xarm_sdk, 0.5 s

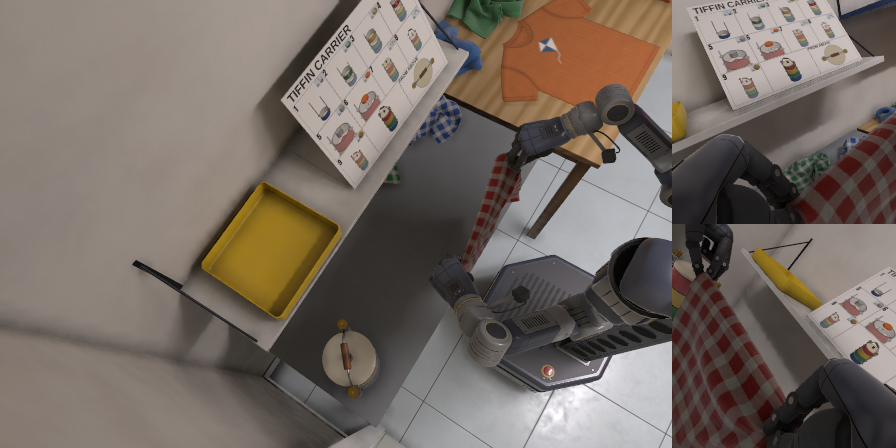R 361 -37 353, 24 23 -94, 66 67 34, 0, tips 15 40 125, 25 47 125, 7 52 126, -10 43 56, -22 42 51. L 361 255 352, 19 -49 -85, -91 24 -34, 0, tips 15 -40 125, 25 -48 125, 8 -48 125, -10 -43 56, -22 -42 51. Base. Camera 296 580 1484, 29 -21 -93, -82 -56 -13
right.set_servo_cartesian([360.8, -36.8, 352.9, 160.3, 0.4, 135.2])
right.set_gripper_position(0)
right.move_thumb(14.8, 39.9, 125.3)
right.move_index(24.9, 47.5, 124.8)
right.move_middle(6.7, 52.1, 126.4)
right.move_ring(-9.9, 42.6, 55.7)
right.move_little(-21.7, 41.6, 51.1)
left.set_servo_cartesian([361.1, 255.4, 351.9, -158.3, -23.4, -114.0])
left.set_gripper_position(0)
left.move_thumb(14.9, -39.9, 125.2)
left.move_index(24.6, -48.4, 124.9)
left.move_middle(7.7, -47.6, 125.3)
left.move_ring(-9.8, -43.3, 55.6)
left.move_little(-21.8, -42.0, 50.7)
base.move(0.0, 0.0, 0.0)

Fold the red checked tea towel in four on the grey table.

right.set_servo_cartesian([360.8, -37.0, 352.9, 160.3, 0.4, 135.1])
right.set_gripper_position(2)
right.move_thumb(18.0, 65.3, 114.7)
right.move_index(20.4, 37.4, 120.8)
right.move_middle(5.0, 39.9, 120.2)
right.move_ring(-10.1, 42.1, 55.7)
right.move_little(-21.3, 41.6, 51.2)
left.set_servo_cartesian([361.1, 255.4, 352.0, -158.2, -23.4, -114.0])
left.move_thumb(17.6, -65.0, 114.3)
left.move_index(20.1, -37.8, 120.5)
left.move_middle(4.7, -37.1, 119.5)
left.move_ring(-9.9, -43.6, 55.4)
left.move_little(-21.4, -42.0, 50.7)
base.move(-0.1, 0.0, 0.0)
